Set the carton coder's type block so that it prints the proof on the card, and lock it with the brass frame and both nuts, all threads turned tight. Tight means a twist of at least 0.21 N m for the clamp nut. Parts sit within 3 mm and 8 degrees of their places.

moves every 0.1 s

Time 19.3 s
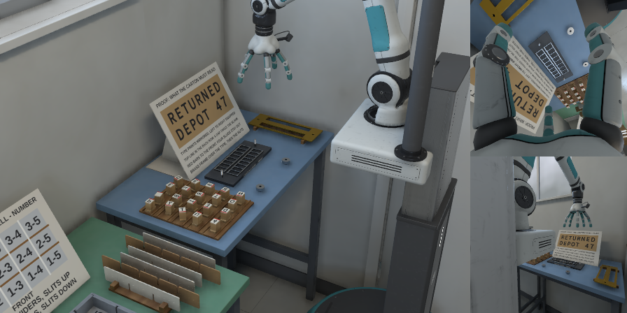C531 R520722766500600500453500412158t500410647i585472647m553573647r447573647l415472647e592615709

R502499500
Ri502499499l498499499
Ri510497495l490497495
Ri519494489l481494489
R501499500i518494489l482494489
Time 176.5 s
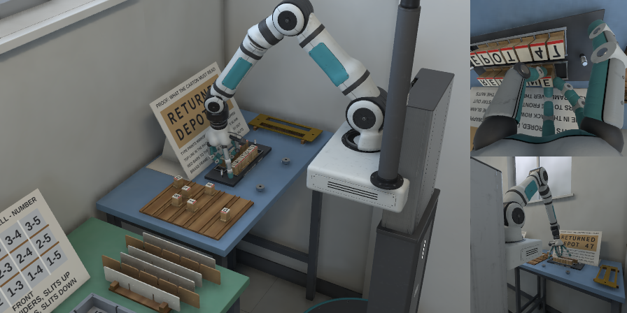C531 R485789737509598516401508507019t500482646i589471645m509512647r488516647l411471645e539648701

hold
R502500500
hold
hold
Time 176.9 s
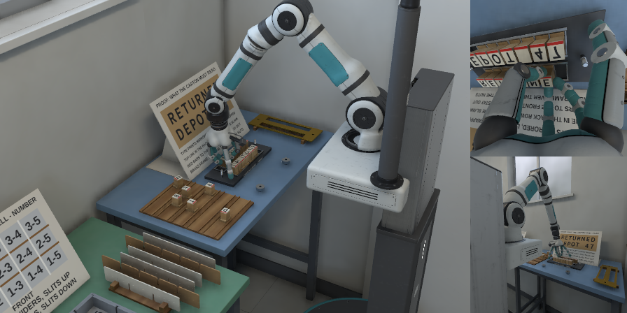C531 R486790737508598516401507507019t500482646i589471645m509512646r488516647l411471645e539648702

Rt499505498m499499499r504493497
Rt500502499m500500499r501498499
Rt500499500m500501500r500501500
hold
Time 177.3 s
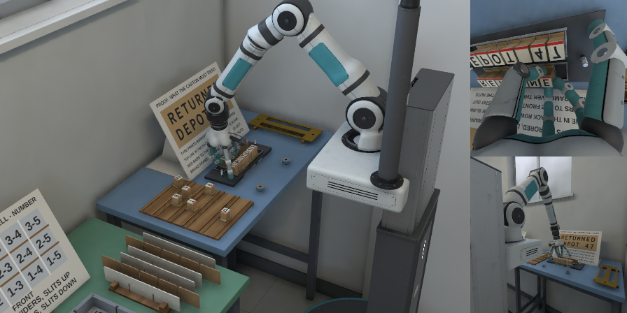C531 R486790737508598516401507507021t500481647i589471645m509513646r488517647l411471645e539648702

Rt500499500m501501501r500501500
Rm501501500r499501499
Rt500497499i503499499m503503500r498502499l497499499
Rt500495500i510497495m505507500r497504500l490497495
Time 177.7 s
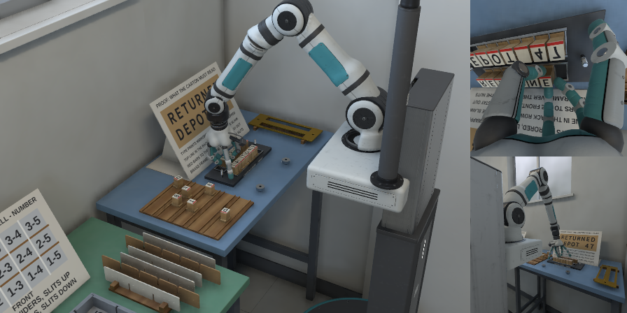C531 R486790737509598516401507507024t500479647i589471645m510514646r487518647l410471645e539648702

Ri513496493r498503500l487496492
Ri513496492l487496492
Ri512496491l488496491
Ri510496492l490497493
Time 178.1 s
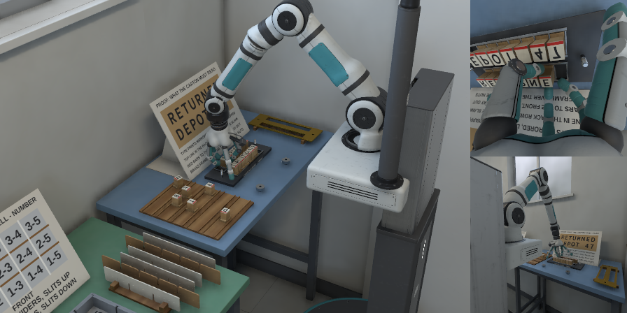C531 R486790737509598516401507507034t500475647i604466636m515520647r485520647l395466636e539648702

R501497500i508497494l492497494
R501489500500499500500i505498496
R501480500500497500500
R502473500500492500500i501500499l499500499
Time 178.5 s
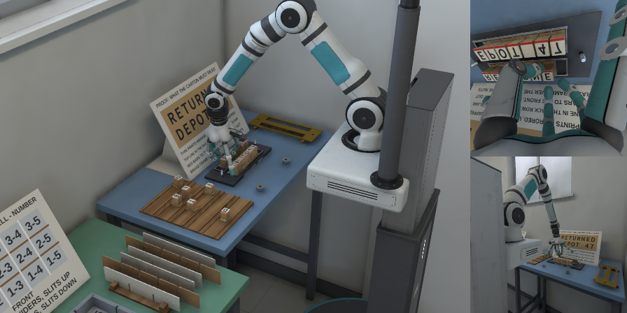C531 R485784737508598517400507503034t500475647i612463630m515520647r485521647l389464631e541646700

R501469499500486500500
R497474491500482500500l498499498
R492482482500481500500
R489491475500482500500
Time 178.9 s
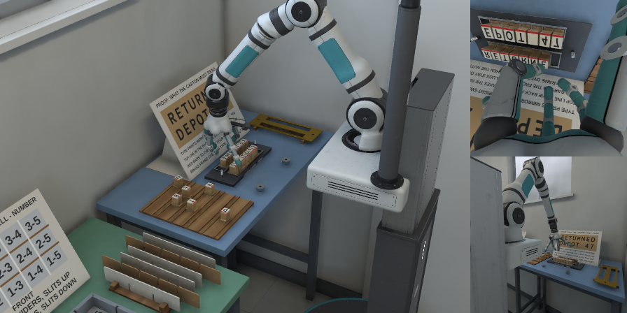C531 R483775733504598518402507480034t500475647i613463629m515520647r485521647l388463630e547640696

R488496472500482500500l499500499
R487498471500482500500
R487499471500482500500
R488500470500482500500l498500498
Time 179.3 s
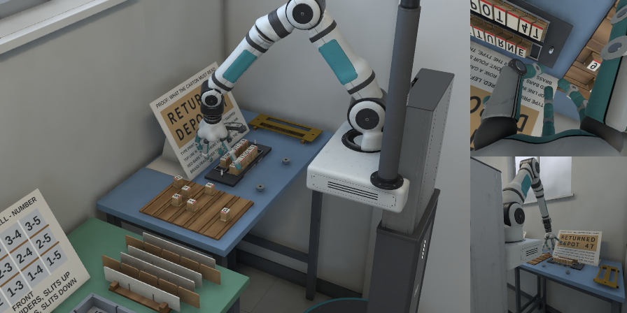C531 R476774719498598519413508452034t500475647i613463629m515520647r485521647l389464631e546639690

R488500470499482500500
R487499471499482500500
R486499472500482501500l497499497
R485499472500481501500
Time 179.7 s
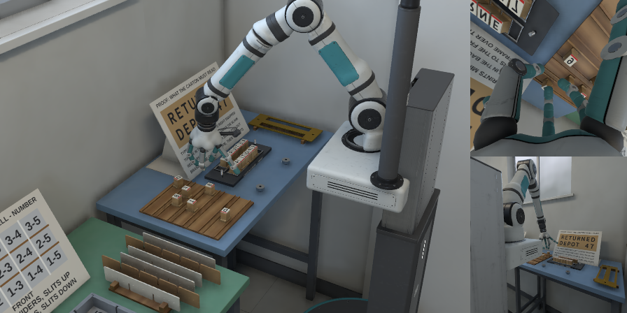C531 R471774707494598518427508432034t500475647i613463629m515520647r485521647l389464631e545639685

R484499473500481500500
R480499478499482500500l498499498
R477499485499482500500
R476500501500483501500
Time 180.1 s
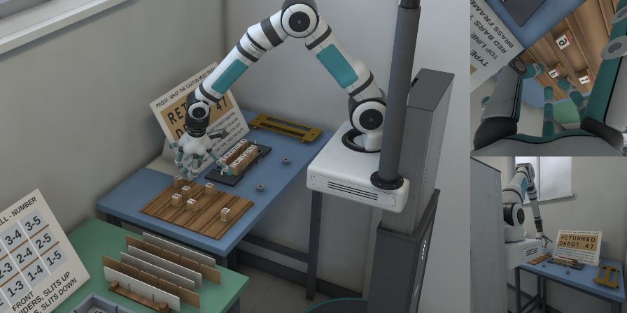C531 R460774697489598515452508413035t500475647i613463629m515520647r485521647l387463629e541642682

R477503516500484501500l500500499
R478514525499490501500
R478523526
R483523521l498499498
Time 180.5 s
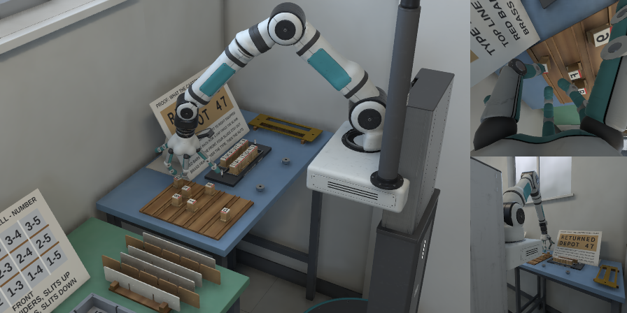C531 R451780706487598513463507408035t500475647i613463629m515520647r485521647l390465632e533649687

R490517513l498499498
R496509507
Rl496499496
Rl496499496
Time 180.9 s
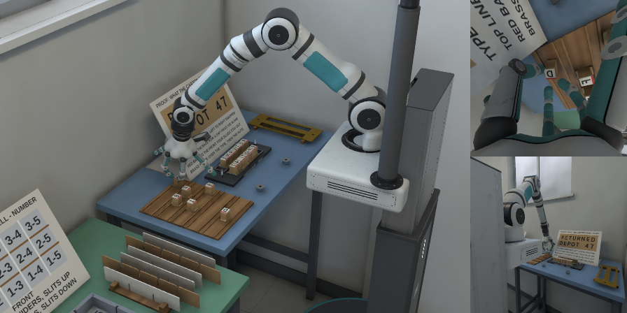C531 R448785710486598513462507408035t500475647i613463629m515520647r485521647l390464632e529654689

hold
hold
R501499499501502499500
R501501499501504499500
R501505499
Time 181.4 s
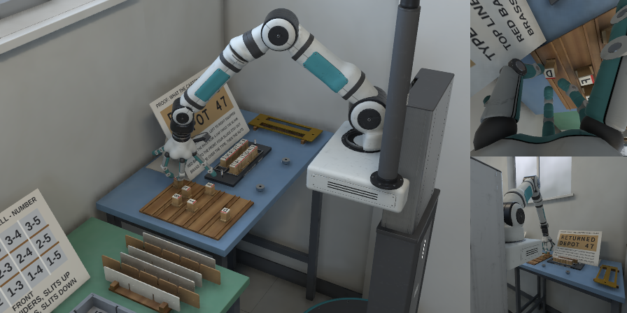C531 R448786709488598514460508409035t500475647i613463629m515520647r485521647l390464632e529654688

R501509500
R501510501
R502509501500501500500
R502506501
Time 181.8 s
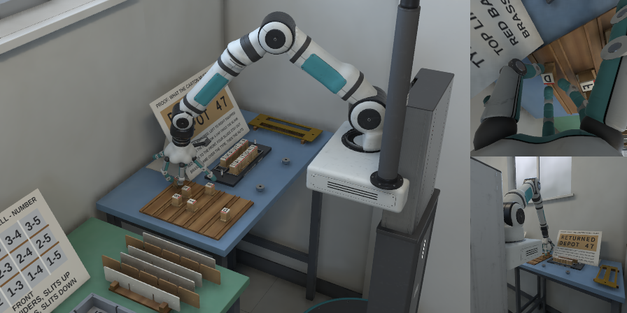C531 R448790709488598515459508409035t500475647i613463629m515520647r485521647l390464632e527656688

R501503500t500502500m499498500r501499500l497499497
Rt500506500m497496500r503496500
Rm497496500
Rt500506500m497496500r503496500
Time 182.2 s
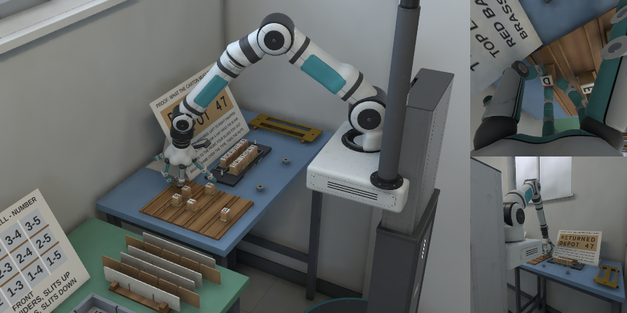C531 R448791709488598515458509409027t500480647i613463629m513518647r487518647l389464631e526657688

Rt500506500m497496500r503496500l498499498
Rt500501500m497496500r502497500
Rt500500499m497495499r500499499
Rt500504498m499498499r502497498
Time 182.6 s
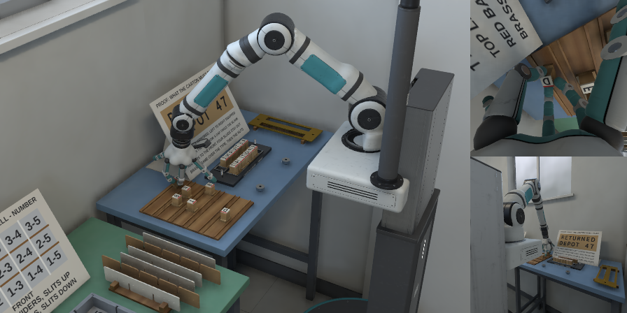C531 R448791709488598515458508409022t500481648i613463629m511514647r488517648l389464631e526657688

Rt500509496i498501502m498498498r504495497l500500499
Rt500510496i494502505m497498498r505494497l503501503
Rm497497498r505493497l506502505
Ri494502505m497497498r505492496l506502505
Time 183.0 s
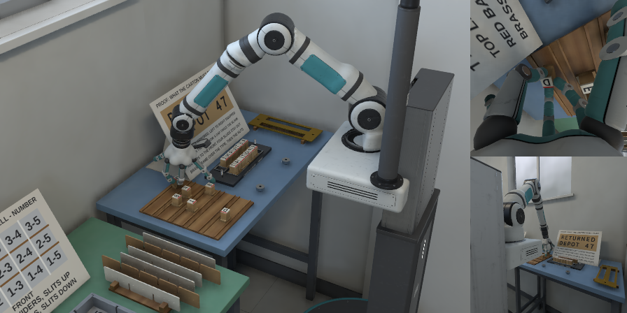C531 R448791709488598515458508409020t500484647i608465633m510513646r488517648l393465634e526657688

Ri494502505r505491496l506502504
Ri494502505l506502504
Ri494502504m497497498l505502504
Ri494502504r505491495l506502504
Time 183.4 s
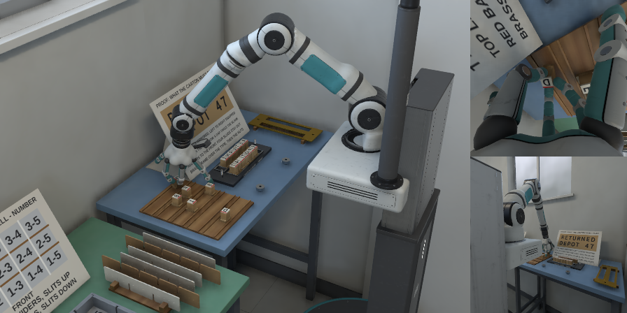C531 R448791709488598515458508409020t500484647i602467638m510513646r488517648l399467639e526657688

R501498501i493502504m496497498
R501488501i493502504l502500501
R502477499i493502504l502501501
R508468493i494502503l502501501
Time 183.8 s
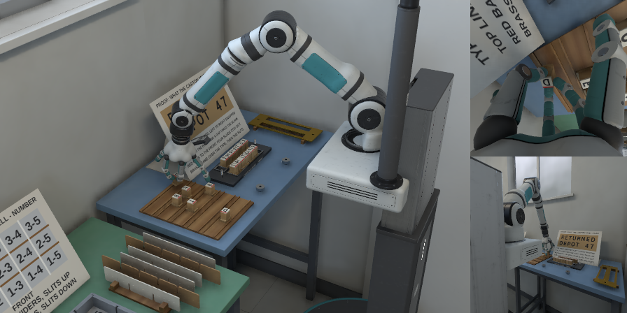C531 R448788709488598515458508409019t500484647i595469642m509513646r488517647l404469642e529654688

R515466486
R525477476i497501501m496498498r505491495l502501501
R535491471
R543498487l502501501
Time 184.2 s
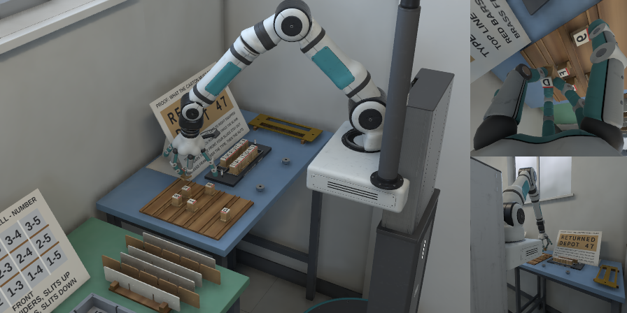C531 R458777700488598515458509409019t500484647i589471645m509513646r488517647l407470643e538644683

R545499507500501500500
R533499516500510500500
R519499514500519500500l502500501
R512500513500527500500
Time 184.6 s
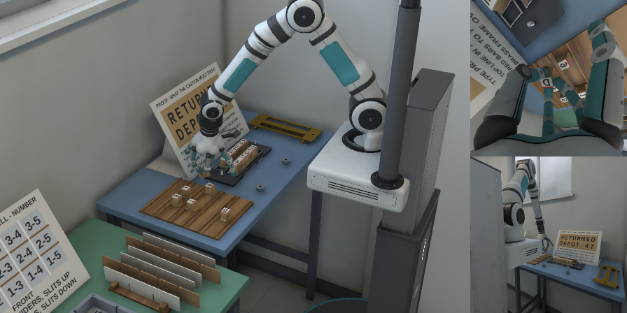C531 R472777704490598517446508416019t500484647i589471645m509513646r488517647l408470644e545639684

R512500514500531500500
R513499515500533500500
R513498516500534500500
R513498517500535500500
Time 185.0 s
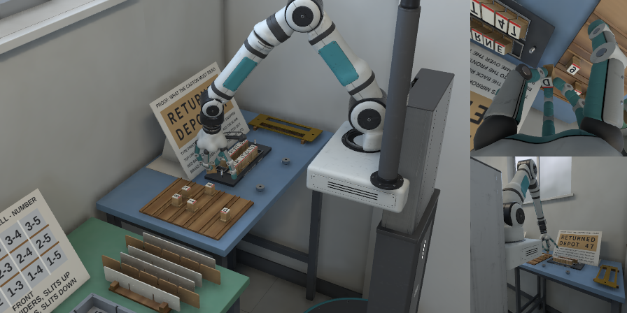C531 R477777710498598519413508452019t500484647i589471645m509513646r487517647l409470645e545640686

R512499517500535500500
R512499518500535500500
R513499517500534500500
R513499517501534500500
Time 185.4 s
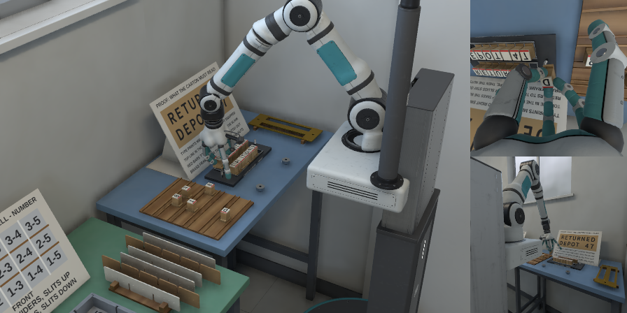C531 R481777717507598518400508496019t500484647i589471645m509513646r487517647l409470645e544641690

R512499517501534500500
R513499518500535500500
R513499518500535500500
R513499517500534500500
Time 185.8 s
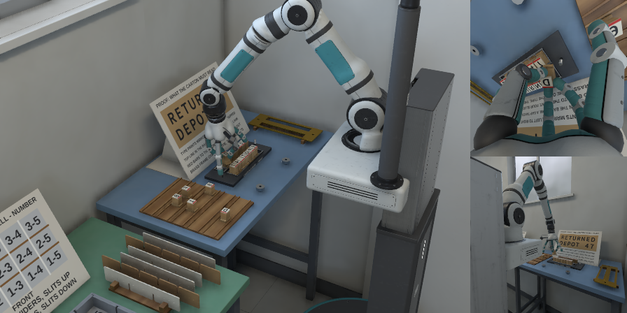C531 R487777724515598512412508547019t500484647i589471645m509513646r487517647l409470645e544642695

R513499517500534500500t499507497m498498499r507491495
R513499518500534500500
R513499518501534500500
R513499518501534500500
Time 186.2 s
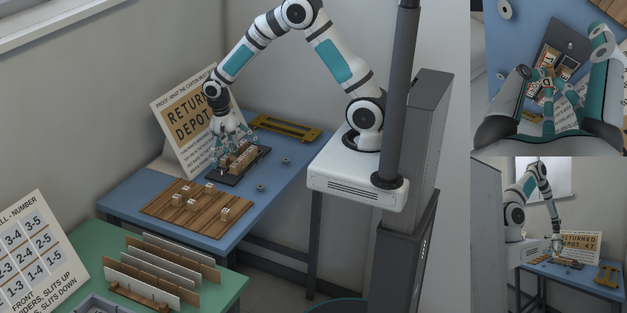C531 R493777732520598502453508588020t500484647i589471645m510513647r488517647l409470645e545643701

R513499517500534501500
R513499517500535501500
R514499518500535500500
R514499518500534500500
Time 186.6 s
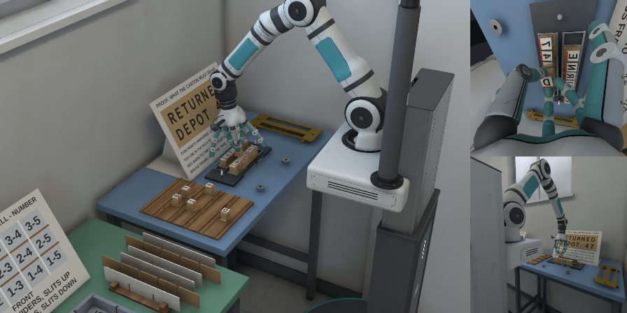C531 R498777739518598492503507600020t500484647i589471645m510513647r488517647l409470645e548643706

R513499517500534500500t499507496m497499498r506490494
R513499517501534500500
R514499517501534500500
R514499517500534501500
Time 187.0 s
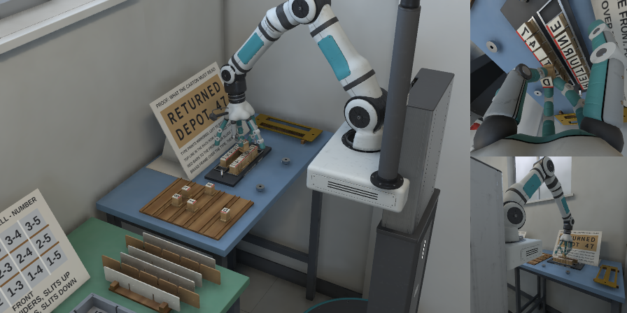C531 R502777746513598486547507588019t500484647i589471645m510513646r488517647l409470645e552643712

R514499517500534501500
R514499517500534500500
R513499517500534500500
R513499516501534500500
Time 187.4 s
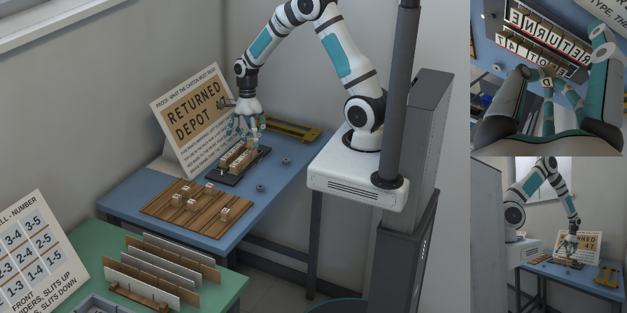C531 R508777754502598481588507547019t500484647i589471645m510513646r488517647l409470645e557642716

R514500516501534500500
R513501515500532500500
R511502514500528500500
R510503511501520500500
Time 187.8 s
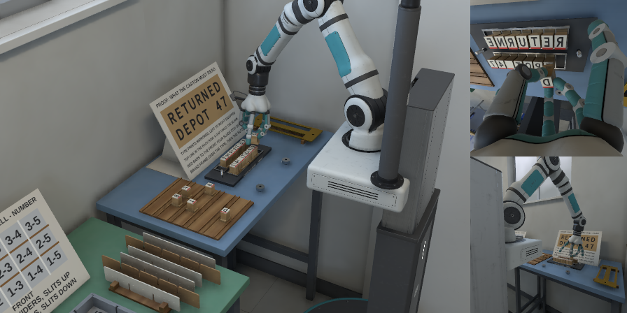C531 R513778761493598482600507501019t500484647i589471645m510513646r488517647l409470645e561641718

R508504510501512500500t499507497m497500500r505490495
R505503506500506500500
hold
hold
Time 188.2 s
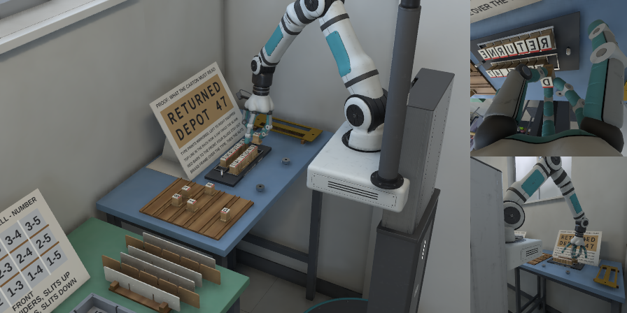C531 R515779764491598484599507489020t500483647i589471645m509514647r488517647l409470645e562642720

hold
R501499499
hold
R500503501501500500500
R499508502502500500500
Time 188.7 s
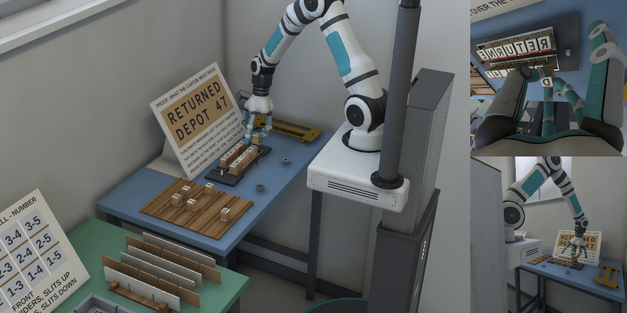C531 R515780764491598484599507489020t500483647i589471645m509514647r488517647l409470645e562642720

R500514501
R501516500
R501514499
R501510499
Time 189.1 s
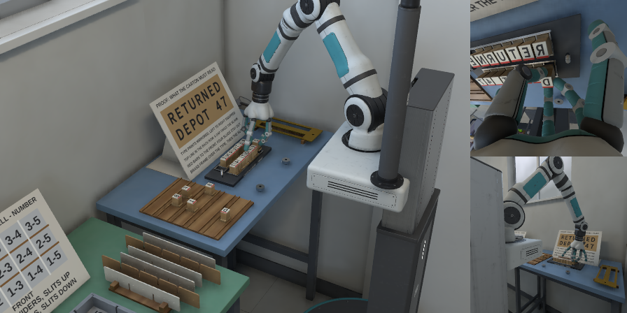C531 R515786764492599485599507489020t500483647i589471645m509514647r488517647l409470645e559645723

R501507500
R501505500
R501504500
R501503499
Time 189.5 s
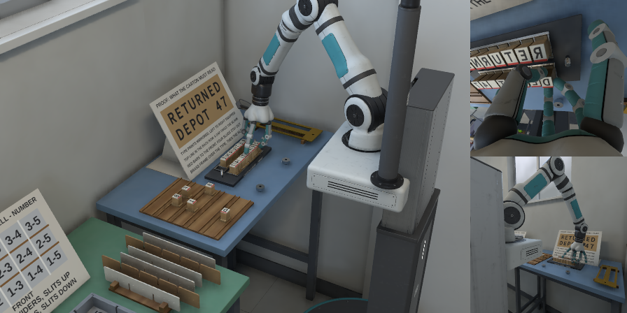C531 R515789764491599485599507490020t500483647i589471645m509514647r488517647l409470645e558647724

hold
hold
hold
Rt500504498m499500499r503495497
Rt500499500m500499500r500499500
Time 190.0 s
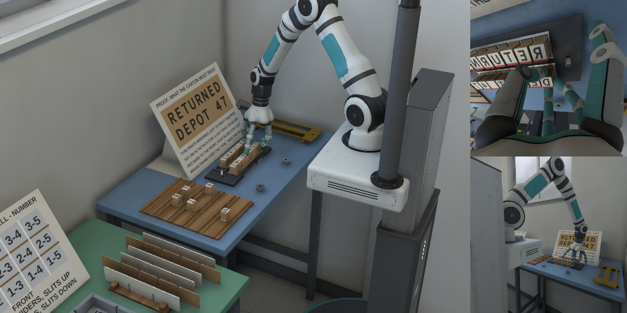C531 R515790764491599485599507490020t500483647i589471645m509514647r488517647l409470645e558647724

Rm500501500r500501500
R501500500t500499500m501501500
Rm501502500r500501500
Rt500499500m501502500r499501500
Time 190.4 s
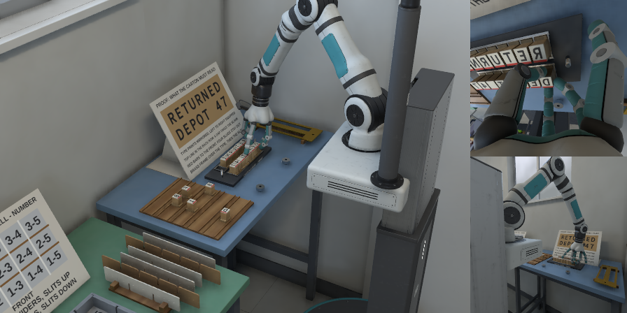C531 R515790764491599485599507490023t500482647i589471645m510514647r487518648l409470645e558647725

Rt500495499i502499499m503504500r497504499l499500499
Rt500493499i511496494m504505500r496505499l489496493
Ri516495491r498503499l487496492
Ri514496492r500501500l487496492
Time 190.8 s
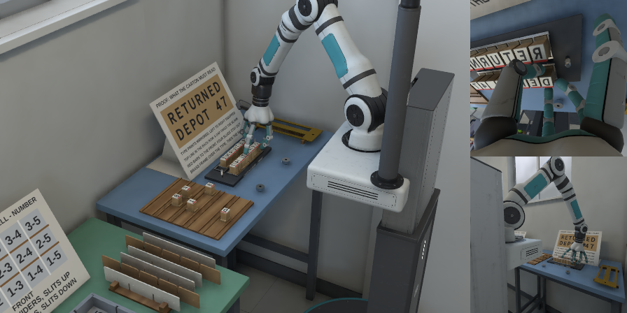C531 R515790764491599485599507490034t500475647i598468640m513519646r484522647l401468640e558647725

Ri512496491r501498500l488496491
Ri509497493l490497492
R501494500500499500500
R501484500t500501500i504499496
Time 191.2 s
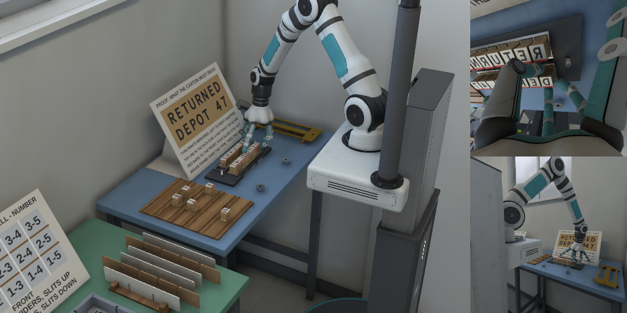C531 R515789764492599485599507490034t500474646i611464631m514520647r485521647l389464631e558647724

R499478493500495500500
R495479480500488500500l499500499
R491485469500484500500
R490493461500482500500
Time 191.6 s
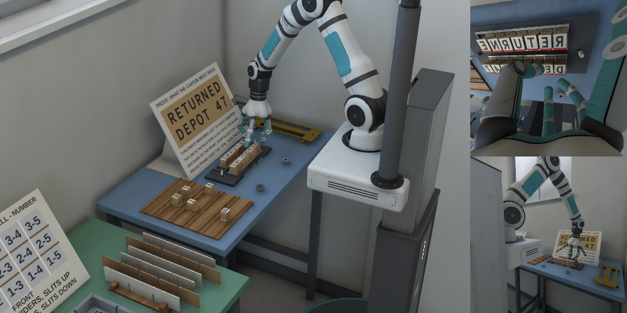C531 R513781757494599485600507505034t500475646i612464629m514520647r485520647l388464630e560641717

R490498458499482500500
R489499458499482500500l498499498
R489499458499482500500
R489500458499482500500
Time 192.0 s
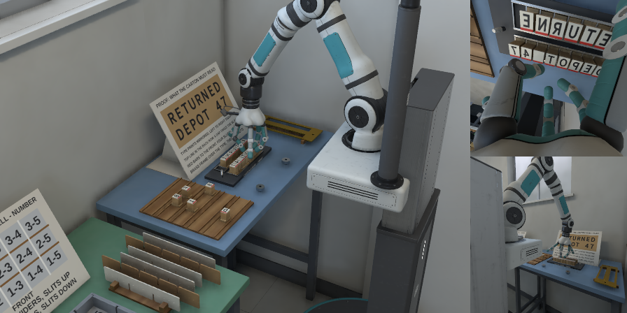C531 R508781739499599483594507532034t500475646i612464629m514520647r485520647l388464630e557639709

R490500457499482500500
R490499458499482501500
R489499458499482501500
R489499458499482500500
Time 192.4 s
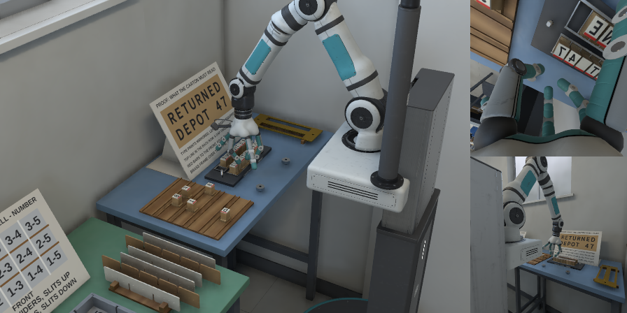C531 R503781720503598483582507557034t500475646i612464629m514520647r485520647l387463629e554637701

R490500458499482500500
R490500459499482500500
R489499459500482500500
R489499458500482500500
